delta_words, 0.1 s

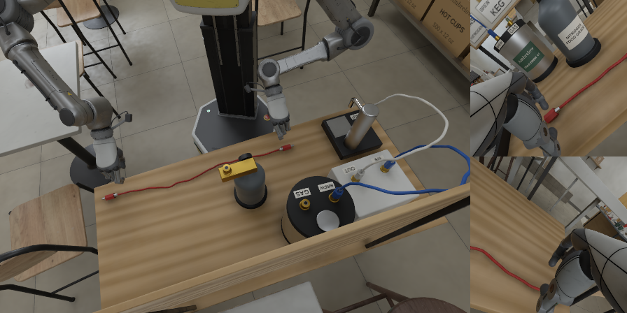R -453 810 372, -4 99 -11, 14 -11 -98, 20, tips 16 25 122, 17 76 124, 7 47 80, -11 44 71. L 96 868 548, 16 97 -20, -17 23 96, 20, tips 16 -25 122, 17 -77 123, 7 -47 80, -11 -43 71. Base. Camera 917, -7 88 46, 100 8 0

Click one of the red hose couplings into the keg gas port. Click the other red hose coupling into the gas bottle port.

R left 39 down 22 near 22 tipaway 1 ccw 3 tipleft 9 close 1t500500500i501499499m500500500r500500500 L right 15 up 1 near 20 tipaway 5 ccw 3 tipright 7 close 1t500499500i500500500m500500500r500500499 B500500500
